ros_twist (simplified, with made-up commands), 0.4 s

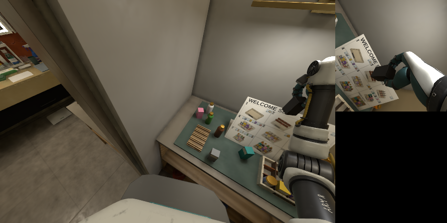R 540 -490 382, -2 -32 -95, 100 -4 -1, 39, tips 15 19 125, 23 73 125, 6 73 125, -10 43 56, -22 41 51. Base. Camera 70 10 718, 65 13 -75, 20 -98 0

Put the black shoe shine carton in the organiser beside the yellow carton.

twist: {linear: {x: 0.000, y: 0.000, z: 0.000}, angular: {x: 0.00, y: 0.00, z: 0.00}}
gripper: {position: 0.024}
thumb: {thumb_x: 0.000, thumb_y: 0.000, thumb_z: 0.000}
index: {index_x: 0.000, index_y: 0.000, index_z: 0.000}
middle: {middle_x: 0.000, middle_y: 0.000, middle_z: 0.000}
ring: {ring_x: 0.000, ring_y: 0.000, ring_z: 0.000}
little: {little_x: 0.000, little_y: 0.000, little_z: 0.000}
cmd_vel: {linear: {x: -0.016, y: 0.016}, angular: {z: -0.548}}
